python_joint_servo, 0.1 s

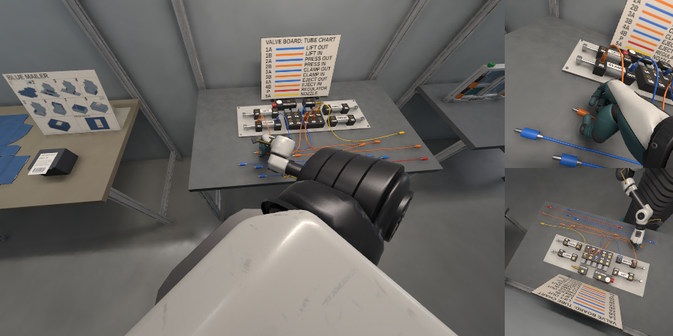R joints -27 38 109 3 -47 81, 354 -419 20, 25 23 -94, 68 -74 0, 10, tips 18 30 106, 18 65 108, 6 44 74, -10 40 67, -21 39 59. Torso joints 429. Base. Head -45 60. Camera 38 -53 695, 35 -35 -87, -71 -71 0
arm.servo_j([-0.468, 0.660, 1.895, 0.048, -0.815, 1.413])
arm.gripper.move(0.010)
arm.move_thumb(0.018, 0.030, 0.106)
arm.move_index(0.018, 0.065, 0.108)
arm.move_middle(0.006, 0.044, 0.074)
arm.move_ring(-0.010, 0.040, 0.067)
arm.move_little(-0.021, 0.039, 0.059)
torso.move(0.429)
base.move(0.000, 0.000, 0.000)
head.move(-0.784, 1.047)

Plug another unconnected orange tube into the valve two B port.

arm.servo_j([-0.444, 0.603, 1.850, 0.021, -0.795, 1.381])
arm.move_index(0.017, 0.065, 0.108)
arm.move_middle(0.006, 0.044, 0.075)
arm.move_ring(-0.010, 0.040, 0.066)
arm.move_little(-0.021, 0.039, 0.058)
